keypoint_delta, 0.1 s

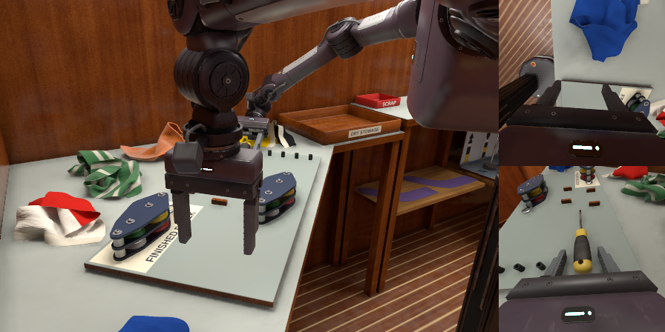R -15 382 1104, -25 50 -83, -96 0 29, 60. L -42 269 421, 0 100 0, -96 0 28, 79. Base. Camera 416, 0 37 93, 100 0 0

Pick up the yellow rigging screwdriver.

R500500500461500512538500489 L500500500499500500499500500 B500500500
